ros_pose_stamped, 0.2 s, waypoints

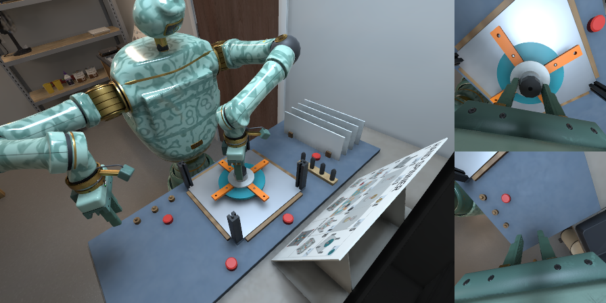R 422 -373 1000, 0 1 -100, 94 -35 0, 30. L 455 -4 909, 0 0 -100, 68 -73 0, 48. Base. Camera 893 -313 1452, -65 40 -65, 62 78 -13
right_pose: {position: {x: 0.4222, y: -0.3728, z: 0.9995}, orientation: {x: -0.821, y: -0.572, z: -0.002, w: 0.002}}
right_gripper: {position: 0.0300}
left_pose: {position: {x: 0.4548, y: -0.0037, z: 0.9093}, orientation: {x: 0.930, y: 0.368, z: -0.002, w: 0.001}}
left_gripper: {position: 0.0477}
base: {forward: 0.0000, left: 0.0000, turn_left: 0.000}

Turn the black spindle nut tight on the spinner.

right_pose: {position: {x: 0.4223, y: -0.3727, z: 0.9993}, orientation: {x: -0.821, y: -0.571, z: -0.001, w: 0.002}}
left_pose: {position: {x: 0.4550, y: -0.0034, z: 0.9086}, orientation: {x: 0.805, y: 0.593, z: -0.001, w: 0.002}}
